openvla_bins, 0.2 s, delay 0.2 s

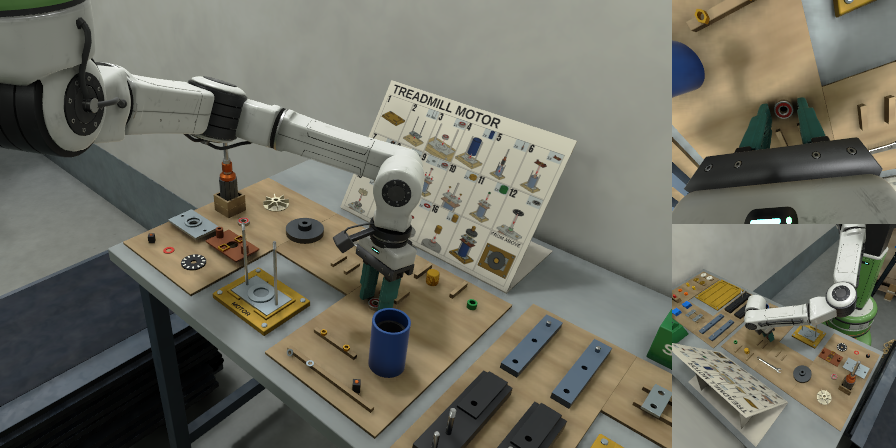R 71 132 1026, -13 87 48, -60 -45 66, 38. Base. Camera 686, 3 -84 -55

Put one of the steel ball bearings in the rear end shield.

128 128 128 128 128 128 65 128 128 128
